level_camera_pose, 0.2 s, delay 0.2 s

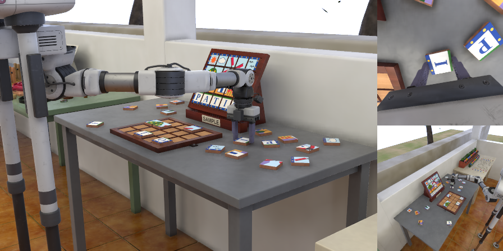R 186 494 1683, 1 100 0, 81 -1 -59, 56. Base. Camera 512, -1 25 97, 100 3 0
R547623671501600500581499441056 B500500500

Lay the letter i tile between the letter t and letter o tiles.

R546617671501600500582499442050
